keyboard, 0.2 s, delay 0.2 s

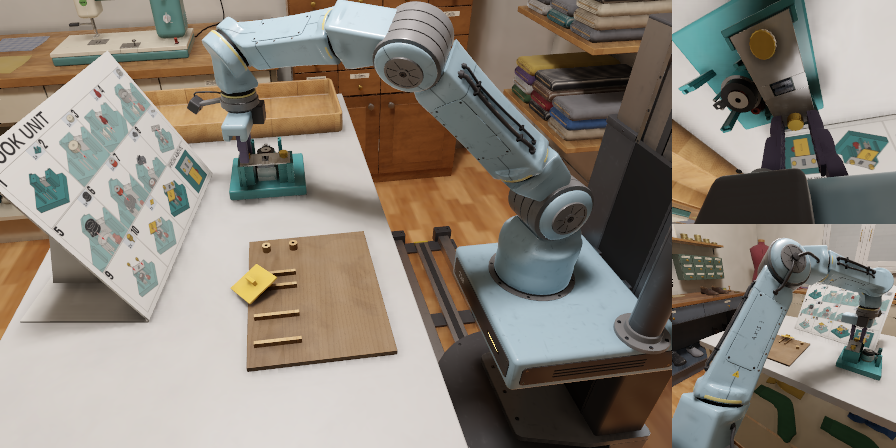R -185 455 881, 0 100 0, -3 0 -100, 24. Camera 542, -2 59 81, 100 3 0

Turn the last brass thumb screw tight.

> a4 s2 q24
